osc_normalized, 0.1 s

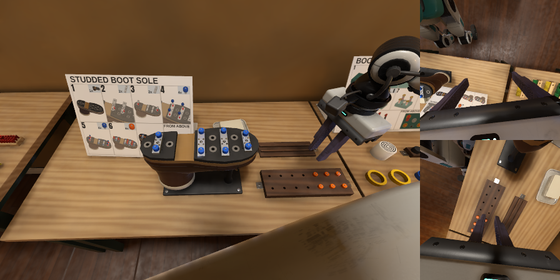R 310 -396 901, 0 0 -100, 100 -4 0, 26. L 366 381 1088, 0 0 -100, 0 100 0, 128. Base. Head -18 52. Camera 142 -23 1305, 59 -19 -79, -31 -95 0

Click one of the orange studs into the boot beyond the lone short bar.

[-0.020, -0.094, -0.108, 0.001, 0.009, -0.095, 0.59, 0.000, 0.000, 0.000, 0.000, 0.000, 0.000, -1.00, 0.000, 0.000, 0.000, 0.000, 0.000]
